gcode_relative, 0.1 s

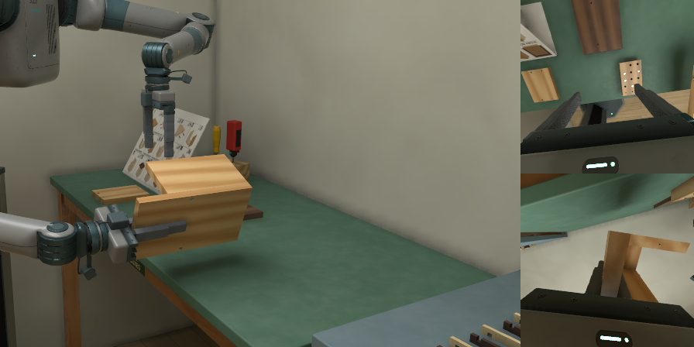R 537 -296 159, 79 61 1, -57 73 38, 18. L 390 131 229, 0 0 -100, 61 -79 0, 128. Base. Camera 813 -1563 599, -8 97 -25, 100 9 3

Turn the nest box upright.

T1 G91 G1 X5.9 Y-5.5 Z14.5 A-5.8 B-4.6 C0.0 S0.0
T2 G91 G1 X-3.2 Y22.9 Z-14.3
